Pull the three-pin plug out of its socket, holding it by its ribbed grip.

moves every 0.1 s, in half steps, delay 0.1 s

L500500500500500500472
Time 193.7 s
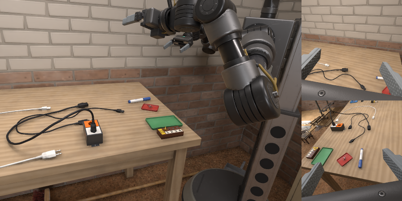C523 R536551555436540435429500570110e615552642 L492518441436524573576528558110e564548362

L498506499499496498500
L493516496500492494500
L486530494501486489500
L480544489500478485500
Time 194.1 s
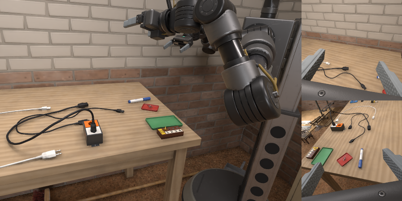C523 R536551555436540435429500570110e614552642 L491520441434525571575525561089e564548362

L476556488499472482500
L471562485501468479500
L471566485500468477500
L471566483500468477500
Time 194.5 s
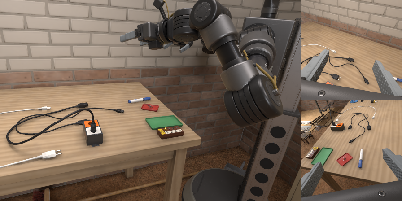C523 R536551555436540435429500570110e614552642 L486531438426533558565516574082e565548362

L472566483500466477500
L472568483502466477500
L472566483500466477500
L472566483500466477500
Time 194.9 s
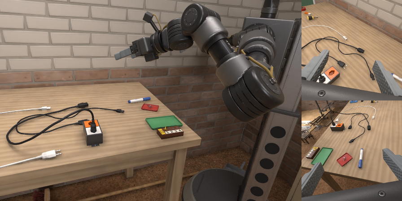C523 R536551555436540435429500570110e615552642 L480545434421547539546505588082e562542361

L472566483500468477500
L474566482500468477500
L474568482499466475500
L474566482500466477500
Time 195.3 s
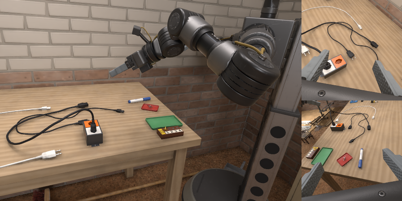C523 R536551555436540435429500570110e614552642 L475559431422559522526499597082e555530363

L474566482500466477500
L474564482500468477500
L474564482502468477500
L477566484502468477500e443438549
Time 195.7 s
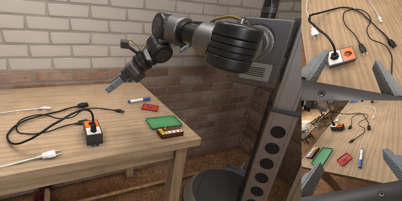C523 R536551555436540435429500570110e614552642 L470570428428569507507496600082e548518367

L477566484499466475500e437444559
L477564485499466475500
L477564485500466477500
L479564485500468477500e444464569
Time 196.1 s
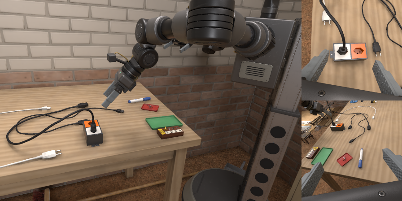C523 R536551555436540435429500570110e614552642 L465584424442581491480497598082e533505380

L479562485501470479500e447466572
L479556485501472479500e451474571
L479554485500478485500e459484563
L478552487e469494548
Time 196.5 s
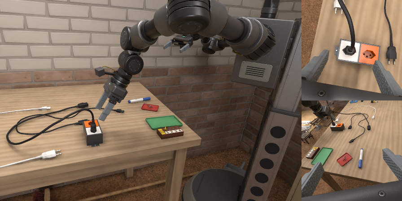C523 R536551555436540435429500570110e614552642 L461596421456588482462500592082e523501394

L478544489e481506528
L483532492e488510516
L490518494
L498508499
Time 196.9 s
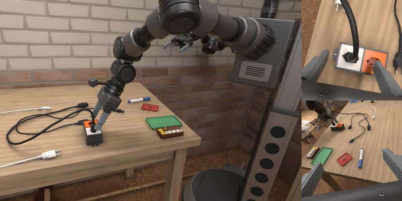C523 R536551555436540435429500570110e614552642 L457603419457588481461500592082e520502398

hold
hold
hold
L495512497500500500460e494498510
L490522494500500500460e490500517
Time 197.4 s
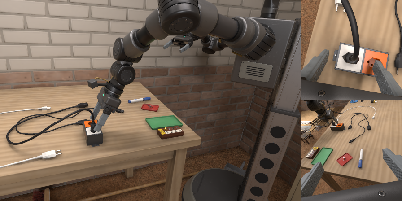C523 R536551555436540435429500570110e614552642 L457604419456588481461500592082e520502399

L492520494500500500460e490500517
L498510499500500500460
L502500499500500500460
L502498499500500500463
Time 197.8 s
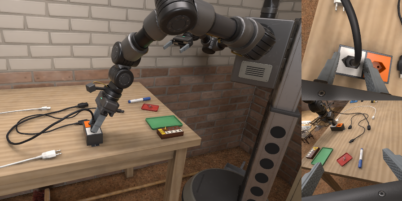C523 R536552555436540435429500570110e615552642 L456607419456588481461500592037e519502401

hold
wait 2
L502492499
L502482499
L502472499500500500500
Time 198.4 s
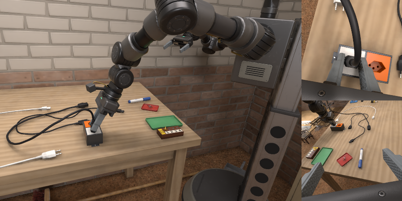C523 R536552555436541435429500570110e615552642 L456607419457588482461500592026e519502401

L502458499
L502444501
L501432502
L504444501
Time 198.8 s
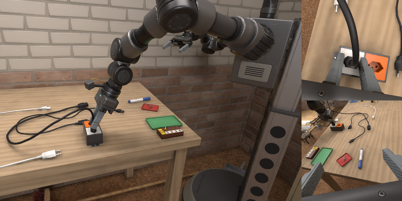C523 R535551555436541435429500570110e614552642 L456602418457588482461500592028e520499400

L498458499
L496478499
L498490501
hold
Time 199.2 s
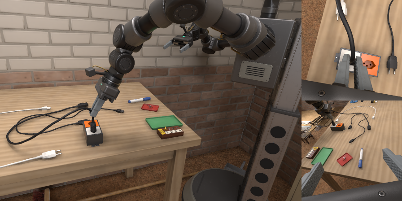C523 R536552555436541435429500570110e615552642 L456593419457588482461500592006e523494398

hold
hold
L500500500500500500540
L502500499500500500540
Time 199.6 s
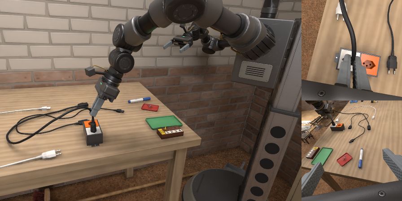C523 R536551555436540435429500570110e615552642 L456593419457588482461500592006e522494398

L502498499500500500540
L502498499500500500534
L500500500
hold
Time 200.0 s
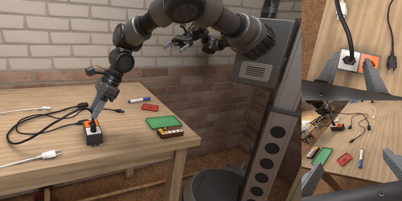C523 R536551555436540435429500570110e615552642 L456593419457588482461500592053e523494398

L500502500
L500510500
L500520500
L502534501
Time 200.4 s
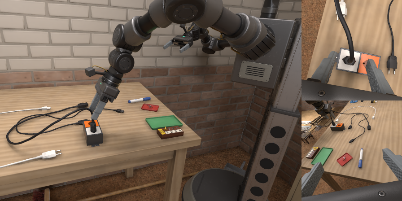C523 R536551555436540435429500570110e615552642 L456594419457588482461500592055e522494398

L501544502
L501546502
L500538500
L502528499
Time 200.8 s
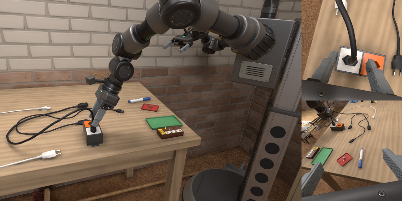C523 R536551555436540435429500570110e615552642 L456602419457588482461500592055e519499401

L502518499
hold
L500502500
L500500500
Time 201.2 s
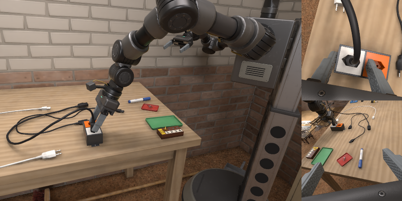C523 R536551555436540435429500570110e615552642 L456605419457588482461500592055e519501401

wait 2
L500500500500500500460
L500500500500500500460
L500500500500500500460
hold
L500498500500500500460
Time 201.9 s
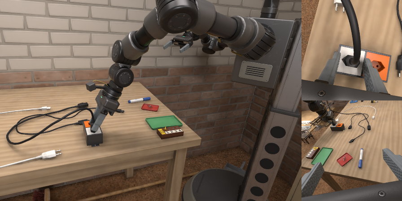C523 R536551555436540435429500570110e615552642 L456606419457588482461500592028e519501401

L502498499500500500472
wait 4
L500496500
L500492500
L500486500
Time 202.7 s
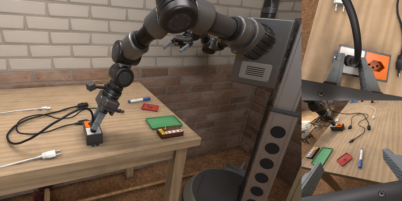C523 R536551555436540435429500570110e615552642 L456606419457588482461500592026e519501401

L502482499
L502476499
L502476499
hold
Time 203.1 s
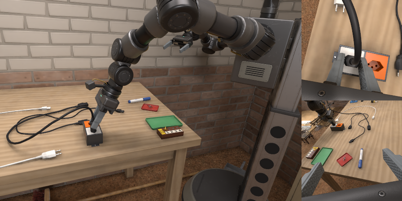C523 R536551555436540435429500570110e614552642 L456603419457588482461500592026e520499400

hold
hold
hold
hold
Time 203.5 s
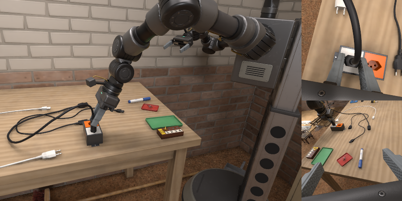C523 R536552555436540435429500570110e615552642 L456602419457588482461500592026e520499400

hold
L500486500
L500472500
L500460500
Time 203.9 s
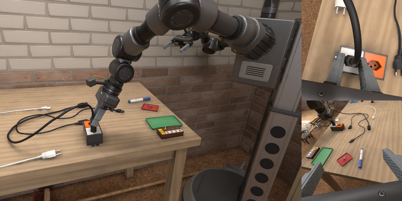C523 R536551555436540435429500570110e615552642 L456601419457588482461500592026e521497400

L502456501
L510462506506500500500
L519474509515502502500
L531488514528504503500
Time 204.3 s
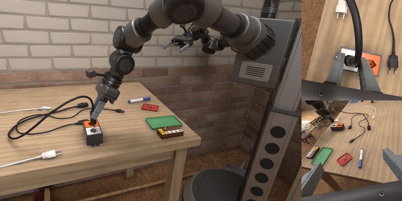C523 R536551555436540435429500570110e615552642 L457594419457588483461499592026e523494398

L540498518534504503500
L543508521538504504500
L541514522541506505500
L539522521541506505500
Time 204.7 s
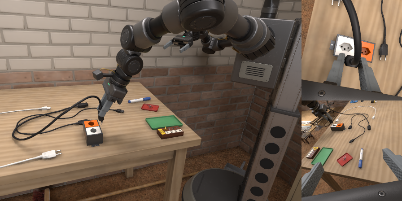C523 R536551555436540435429500570110e615552642 L465593423454589505464476590026e536503378

L535526522541506505500
L530530519540506504500
L526532518540506504500
L521536515539504506500e567616463
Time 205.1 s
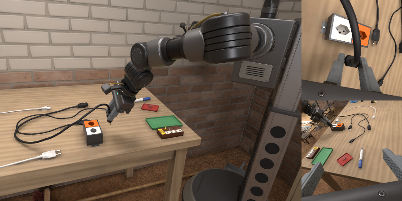C523 R536551555436540435429500570110e615552642 L471598427452582531469451582026e550524365

L516538514539504506500
L513536511536504505500
L508532508532504504500
L506528507526504503500
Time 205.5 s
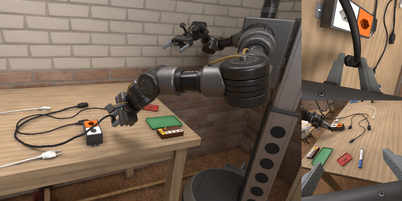C523 R536551555436540435429500570110e615552642 L474605429450572549472433569026e558537362

L504524505519502503500
L501520504513502503500
L501518502
L500512500
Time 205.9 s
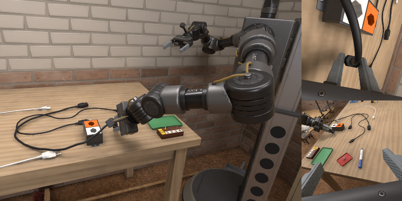C523 R536551555436540435429500570110e614552642 L475610430450563560475424559026e562545362

hold
hold
hold
L500500500500500500524
hold
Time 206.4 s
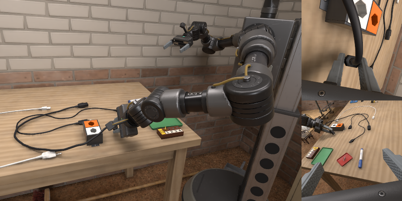C523 R536551555436540435429500570110e614552642 L475611430450562560475423559026e562546362

hold
hold
hold
hold
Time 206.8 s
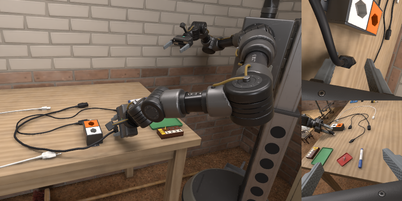C523 R536551555436540435429500570110e615552642 L474611430450562560475423559050e562546362

L508494498
L521486494
L533474493493498498500
L542464493485498498500
L541452497474496497500
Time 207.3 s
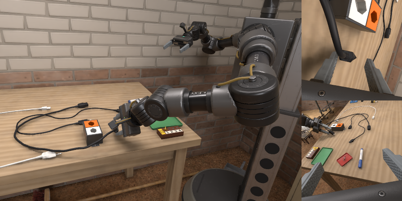C523 R536551555436540435429500570110e615552642 L479608429450564558474425561050e567544360

L537446500466496497500
L528440505462496496500
L521440509464496495500
L513448509470496496500
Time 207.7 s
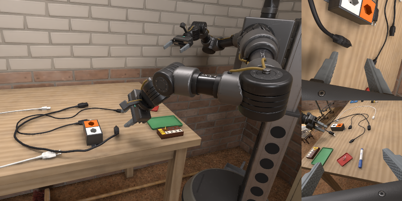C523 R536551555436540435429500570110e615552642 L486598430450576542471440575050e564537359

L506462509477498498500
L504476505485498498500
hold
hold
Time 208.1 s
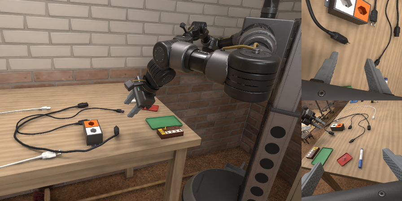C523 R536551555436540435429500570110e615552642 L487591431451582530468452582050e558531362

hold
hold
L500500500
hold
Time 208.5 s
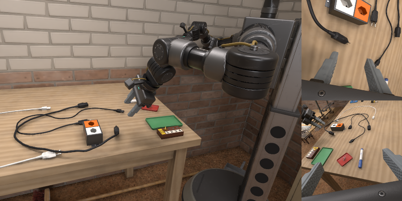C523 R536551555436540435429500570110e614552642 L487591431451582530468452582050e558531362

hold
hold
hold
hold
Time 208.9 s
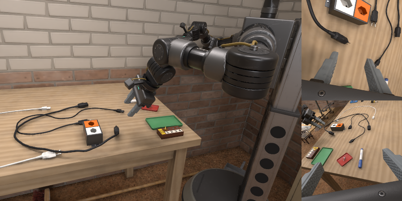C523 R536551555436540435429500570110e615552642 L487591431451582530468452582050e558531362

done
